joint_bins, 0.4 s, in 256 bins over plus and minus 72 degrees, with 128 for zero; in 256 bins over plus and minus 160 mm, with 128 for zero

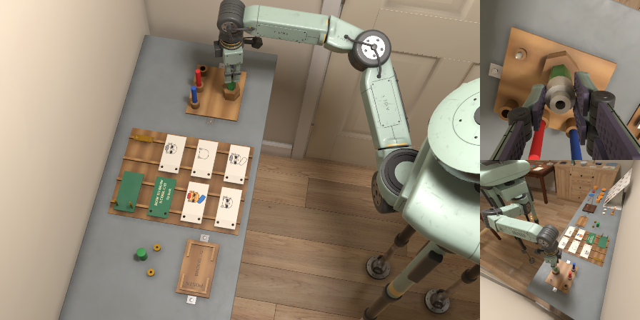R joints 55 114 -92 76 -66 94 164, 788 -150 126, 0 0 -100, -60 80 0, 27. Torso joints 549. Base. Camera 313 731 1579, 20 -40 -90, -88 -47 2

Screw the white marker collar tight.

128 128 128 128 128 128 128 89 128 128 128 128
